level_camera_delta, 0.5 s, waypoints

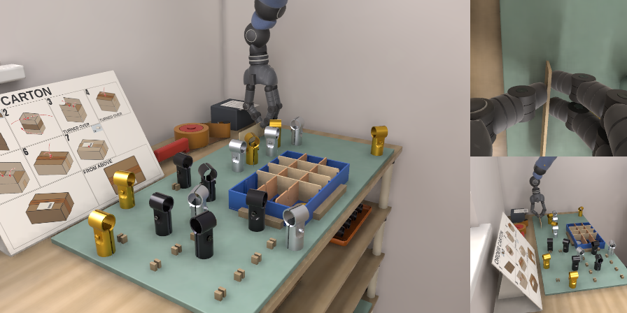R 84 406 1297, 8 100 -5, 83 -9 -55, 0, tips 0 -11 176, 15 9 177, -15 8 177. Base. Camera 470, 0 38 93, 100 1 0

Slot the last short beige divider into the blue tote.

R496397453500480501500t500523487i500482491m500482491
